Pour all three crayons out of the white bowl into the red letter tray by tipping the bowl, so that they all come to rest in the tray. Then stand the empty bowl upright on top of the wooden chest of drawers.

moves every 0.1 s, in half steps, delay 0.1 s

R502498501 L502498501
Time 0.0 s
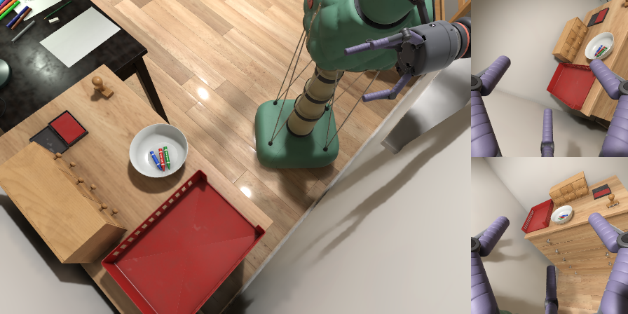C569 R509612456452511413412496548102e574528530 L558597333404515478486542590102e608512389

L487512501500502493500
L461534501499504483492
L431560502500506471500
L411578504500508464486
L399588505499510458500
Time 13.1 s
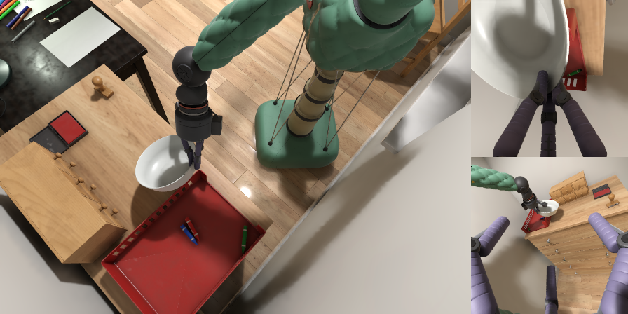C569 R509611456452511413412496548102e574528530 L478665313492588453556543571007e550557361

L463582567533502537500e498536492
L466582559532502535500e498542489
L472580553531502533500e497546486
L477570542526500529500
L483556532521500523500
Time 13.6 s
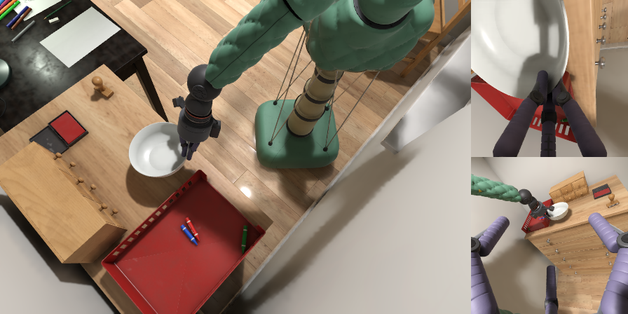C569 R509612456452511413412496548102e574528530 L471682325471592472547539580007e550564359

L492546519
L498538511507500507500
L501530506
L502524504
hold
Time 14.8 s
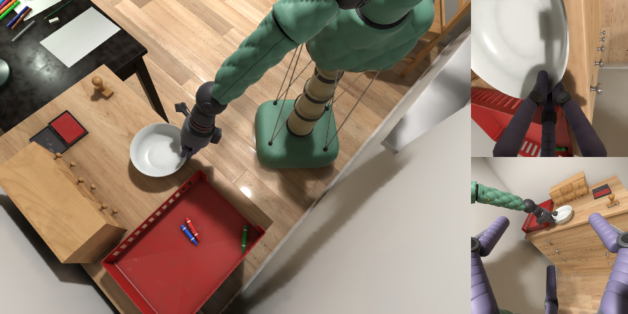C569 R509612456452511413412496548102e574528530 L470691327465591478544537582007e549571357

hold
hold
hold
hold
hold
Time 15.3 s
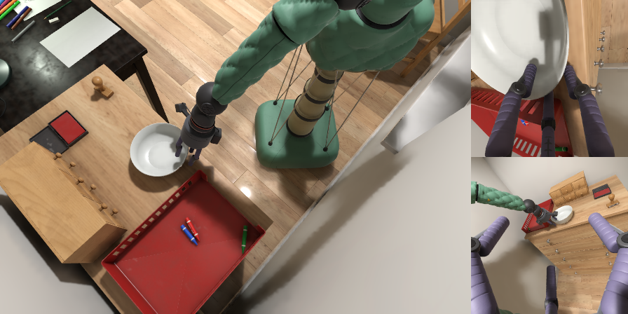C569 R509611456452511413412496548102e574528530 L470691327465591478544537582041e549571357

L503492502500500500510
L512472508
L523444515500500500540
L538416525500500500540
L553400535500500500540
L564394540500500500540
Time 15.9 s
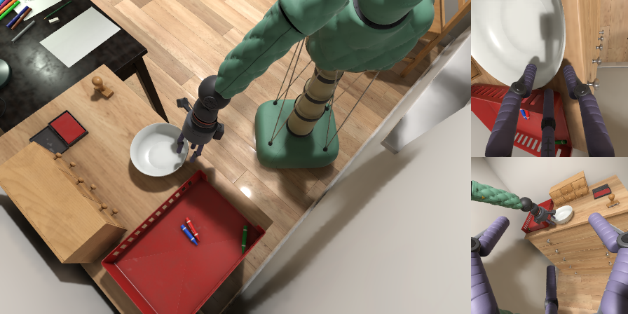C569 R509612455452511413412496548102e574528530 L474683329465591478544537582041e554561359

L573396546500500500540
L578404549500500500540
L582414550500500500540
L576432545501500498540
L563448539501500498530
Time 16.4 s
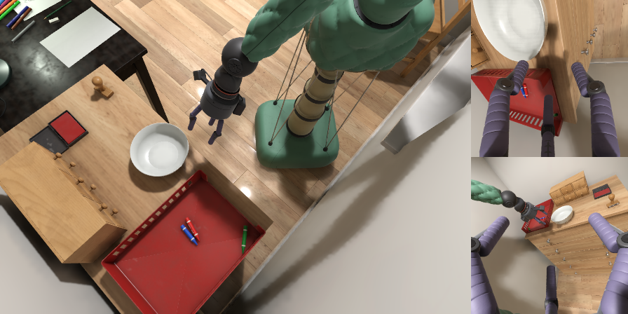C569 R509612456452511413412496548102e574528530 L488664338465591477544537582080e570543365

L542468528
hold
hold
hold
hold
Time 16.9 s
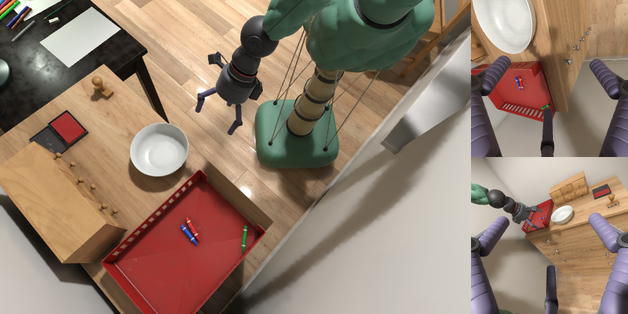C569 R509612456452511413412496548102e574528530 L494659342465591478544537582102e574539367

hold
hold
hold
hold
hold
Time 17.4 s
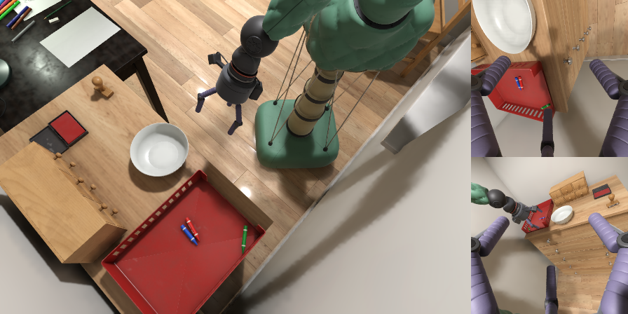C569 R509611456452511413412496548102e574528530 L494659342465591478544537582102e574539367

hold
hold
hold
hold
hold
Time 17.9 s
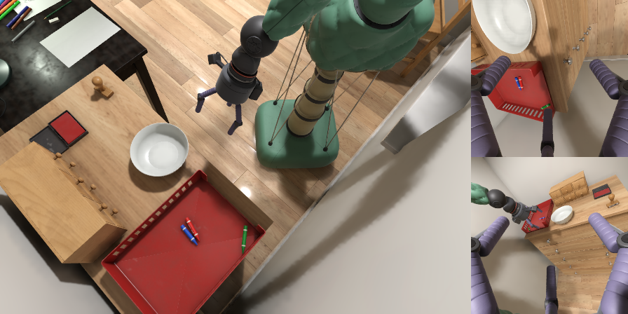C569 R509612456452511413412496548102e574528530 L494659342465591478544537582102e574539367

done
